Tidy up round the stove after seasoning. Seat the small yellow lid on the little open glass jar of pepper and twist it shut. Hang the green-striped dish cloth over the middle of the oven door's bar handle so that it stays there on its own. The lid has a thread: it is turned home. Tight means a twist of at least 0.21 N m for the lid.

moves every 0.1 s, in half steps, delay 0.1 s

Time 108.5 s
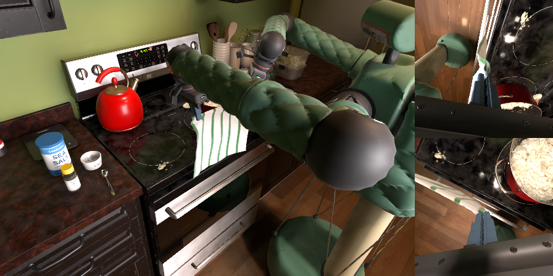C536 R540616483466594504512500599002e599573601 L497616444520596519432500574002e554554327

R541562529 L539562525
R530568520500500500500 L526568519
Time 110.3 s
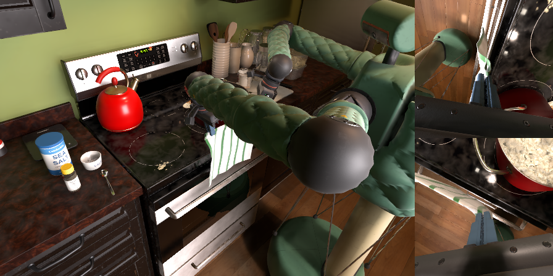C536 R549636489466594504512500599002e602584608 L506636450521596520432500574002e548557328

hold
hold
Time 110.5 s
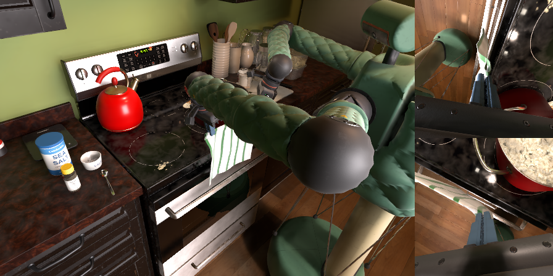C536 R549636489466594504512500599002e602584608 L506636450521596520432500574002e548557328

hold
hold
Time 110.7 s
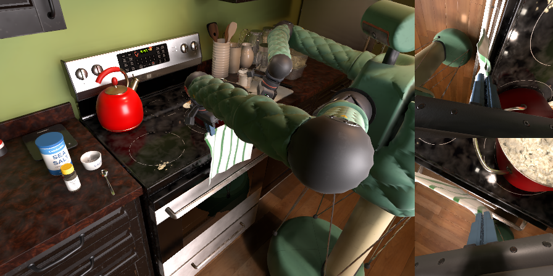C536 R549636489466594504512500599002e602584608 L506636450521596520432500574002e548557328

hold
hold
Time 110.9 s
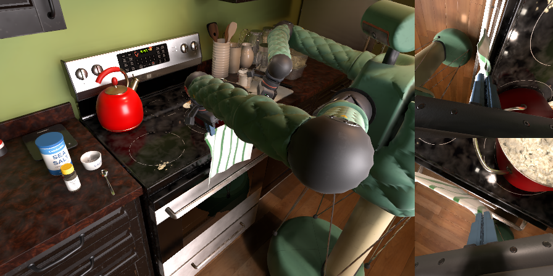C536 R549636489466594504512500599002e602584608 L506636450521596520432500574002e548557328

R504498502
R499500506 L498500504
R493506512e503504504 L492504511e470508514
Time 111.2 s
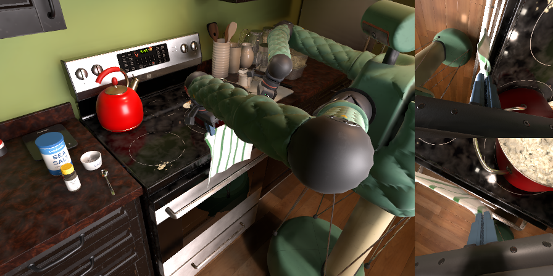C536 R549636489465594504512500599002e602584608 L506636450521596520432500574002e548557328

R485512519 L483512520
R481520526501502498500 L478520525
